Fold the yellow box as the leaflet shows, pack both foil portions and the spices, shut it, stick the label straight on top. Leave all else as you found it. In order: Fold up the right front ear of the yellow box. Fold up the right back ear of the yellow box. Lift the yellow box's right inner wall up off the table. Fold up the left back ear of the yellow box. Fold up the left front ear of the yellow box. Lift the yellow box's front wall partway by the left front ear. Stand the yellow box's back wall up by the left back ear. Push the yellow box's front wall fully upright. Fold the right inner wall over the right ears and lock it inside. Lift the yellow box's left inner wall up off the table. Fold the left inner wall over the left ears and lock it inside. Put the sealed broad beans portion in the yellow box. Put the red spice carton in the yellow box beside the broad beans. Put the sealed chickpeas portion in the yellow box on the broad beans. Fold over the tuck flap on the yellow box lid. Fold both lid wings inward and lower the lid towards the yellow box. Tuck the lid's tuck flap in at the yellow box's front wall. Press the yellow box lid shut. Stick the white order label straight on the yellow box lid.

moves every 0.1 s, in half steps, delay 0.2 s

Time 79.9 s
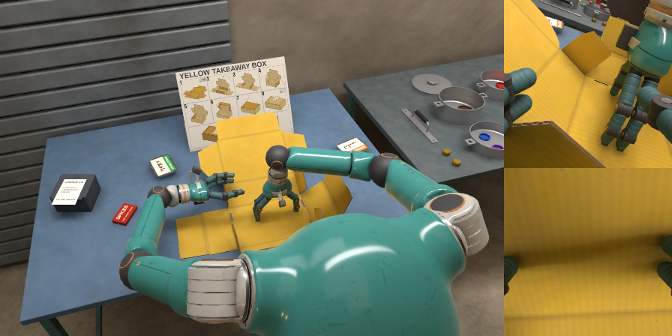C543 R516757471499600500402500480113t500435645i512565647m488564647e589698453 L483733478595511530532474409082t500548646i512452647m488447646e430713388

L509504442502506494500m500510500
Ri500499500 L511512443501506496500m500509500
L513518444501504498500
L510524447500504500500
L507522458500504500500m500502500e491506468
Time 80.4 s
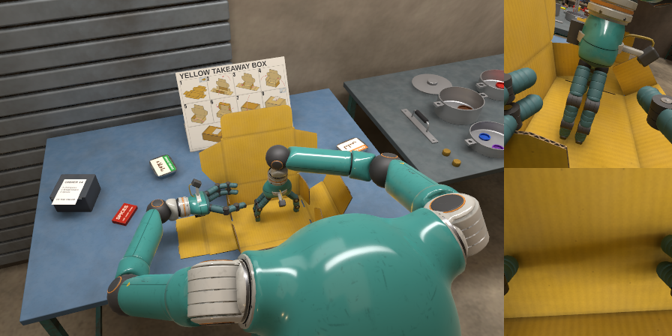C543 R516757471499600500402499480113t500434645i512565647m488564647e589698453 L485732464596506527527478406078t500548646i512452647m488455647e425718375

Rm500500501 L505520471m500501500e494502478
Rm500500501 L504516485498502499500m500498500
Lm500497500
Lm500497500
Rm500500499 Lm500497500
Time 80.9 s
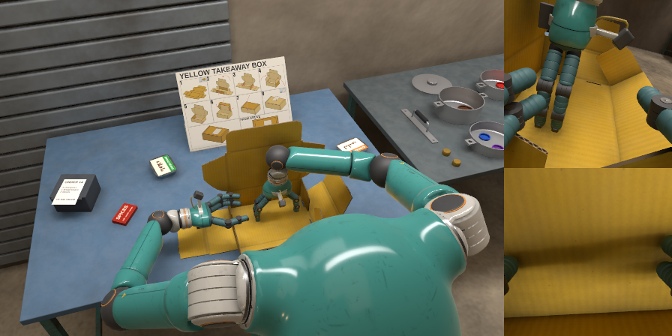C543 R516757471499600501402500480113t500434645i512565646m488564647e589698453 L487735455597505525525482405077t500549646i512452647m488458647e423719367

R504524498t500508501i500496500m500497500 Lm500496500
R504498498t500513500i500488500m500489500 Lm500496500
R504464498i500487500m500487500 Lm500496500
R498428499i500487501m500487501 Lm500495500
R497410490t500504500i500489500m500488500 Lm500494500
R499426459t500503500i500494500m500495500 Lm500494500
R498448423t500504500i500495500m500496500e505482506 L498514499
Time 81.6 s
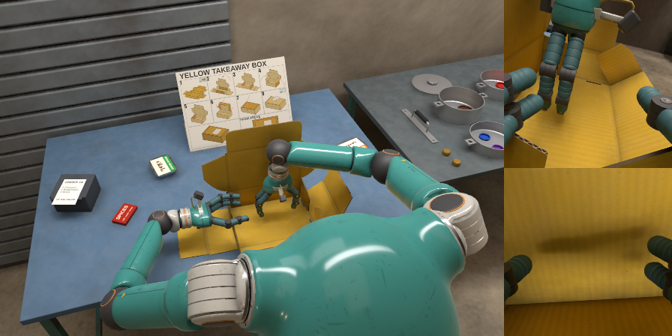C543 R516749470499600500402499480089t500446646i512553646m488553646e589695455 L487735455597506524525482405078t500549646i512452647m488455647e423719367

R499472396500498500500t500507500i500497500m500497500e501478508 Lm500494499
R499490383t500505500i500491500m500491500e492490504 L498514499494500498500m500494499
R498500378t500499500i500499500m500498500e482490501 Lm500494499
R495502378496498499500t500501500i500498500m500498500e470490497 Lm500494499
R497504382t500511499i500493499m500493499e460502492
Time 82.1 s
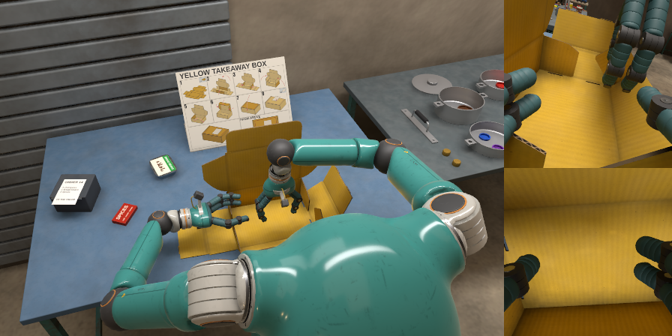C543 R516736449499600501402499480074t500453646i512544647m488544647e590689457 L487735455597505524525482405079t500548646i512452647m488453647e423719367

R497512389t500502500i500501500m500501500e455498493 Lm500494499
R497540428i500503500m500503500e470504493
R497564475t500496500
R496558512 Lm500494499
R492530534500498500500
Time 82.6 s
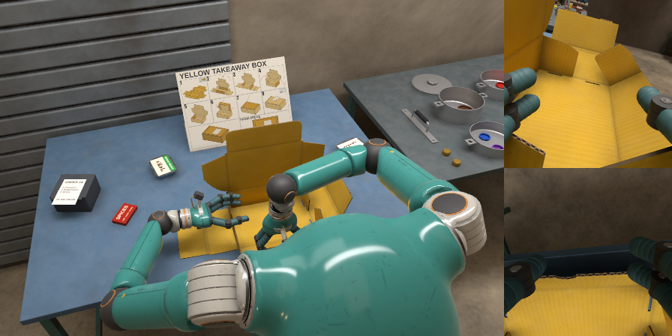C543 R515739420499600500402499479068t500456646i512541646m488541647e580688456 L487735455597505524525482405079t500548646i512452647m488453647e423719367

R489500544
R488482546
R488478549
R488484551m500501500
R490492546 Lm500494499
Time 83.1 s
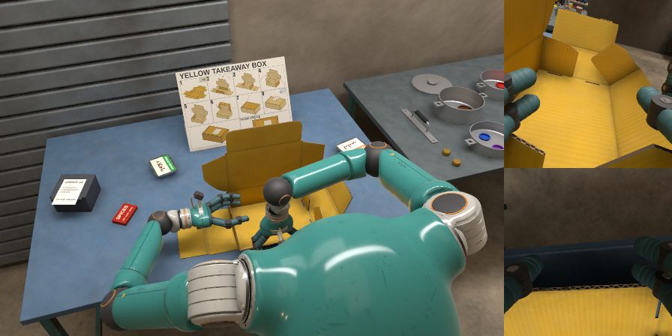C543 R513745427499600500403499478072t500455645i512544646m488543646e582689456 L487735455597505524525482405079t500548646i512452647m488453647e423719367

R492496534
R494500521
hold
hold
hold
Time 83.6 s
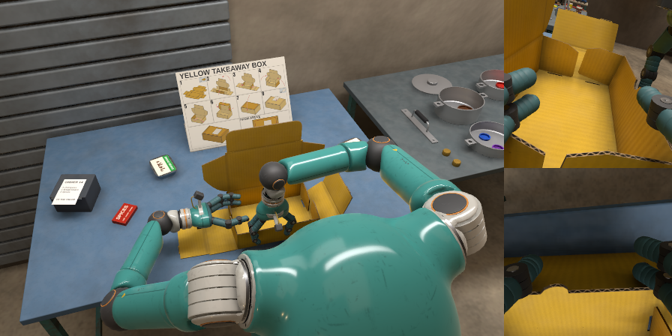C543 R511742436499600500403499478072t500455645i512544646m488544646e583686457 L487735455597505524525482405079t500548646i512452647m488453646e423719367

L497520498509502502500
Rm500501501 L495528496521504506500
L494528495524504505500m500493500
L496526495522504504500
L496524495519504505500
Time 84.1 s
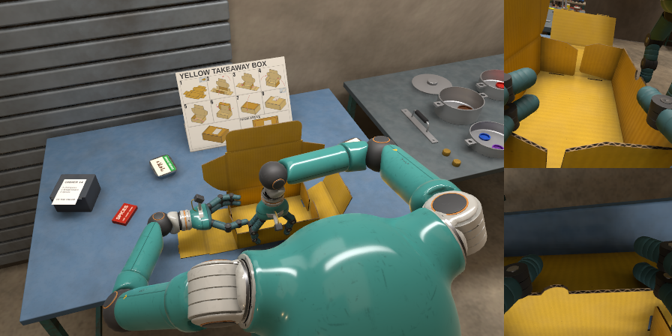C543 R511742436499600500403499478072t500455645i512544646m488545647e583686457 L487737454597506523523495403080t500548646i512452647m488451646e424720367

L495520496515502504500m500497500
Rm500499500 L494518501508502503500t500497500i500502500m500501500
R500498500 L496520505504502501500t500492499i500506500m500509500
R500480493m500499499 L498522506504500501500t500486499i500511500m500514500
R506458489 L496520505506500502500t500485498i500512499m500515500
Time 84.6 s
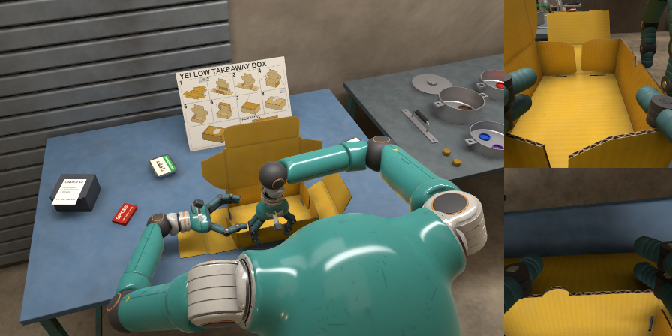C543 R511742437499600500402499478073t500455645i512544646m488545647e583686457 L486738453598505522521509403082t500548646i512452647m488446647e426722367

R522440497499500504500 L496520502t500494500i500506500
R543434513497500510500 Lt500503500i500499500m500503500
R566436533493500515500 Lt500507501i500495500m500499500
R580442546494500518500 Lt500508501i500494500m500497500
R587444554494500521500 Lt500507500i500494500m500496500
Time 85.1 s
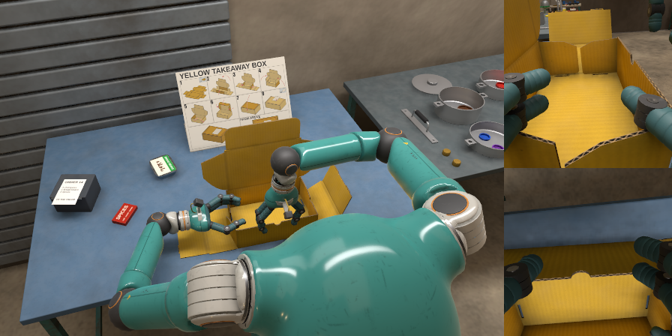C543 R517728437494600499403494478072t500455645i512544646m488544646e589681459 L486738455598505521521511403058t500536645i512462647m488460647e426722368

R587448557494500521500 Lt500507500m500496500
R591456562494500521500 L500520497i500497500
R593468566493500522500 Lt500505500i500498500m500497500
R592480570495500524500 Li500498500
R591490575495500524500 Lt500504500
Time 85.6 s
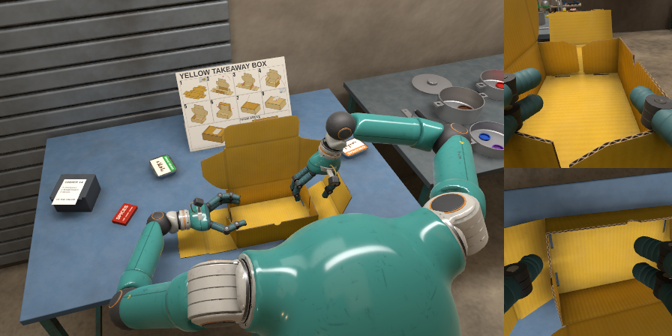C543 R541714451473596494406473479072t500455645i512544646m488544646e626676455 L486738455598505521521511403071t500543645i512456647m488455647e426722369

R590496574495500524500e594484433
R587500571495500524500 Li500499500
R574500561495500519500 Lt500503500
R555502547496500515500 Lm500499500
R528500526 Li500499500
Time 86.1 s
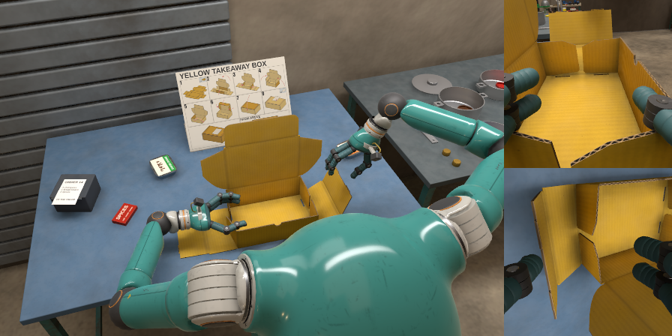C543 R566712470452587490415451481072t500455645i512544646m488544646e654672437 L486738455598505521521511403074t500545646i512454647m488454647e426722369

R508500509 Lt500503500
hold
hold
hold
hold
R498502503
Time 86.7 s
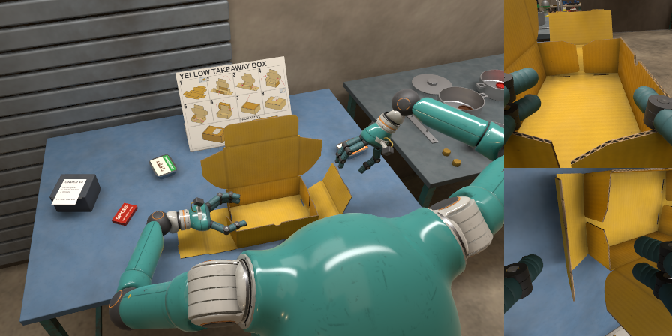C543 R571711474448585489417447482072t500455645i512544646m488544646e658672433 L486738455598505521521511403075t500546646i512453647m488454647e426722369

hold
R496502502
hold
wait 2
R523540510499500504500t500506493i500492489m500491489
R545580517497500508500t500511488i500488484m500488484
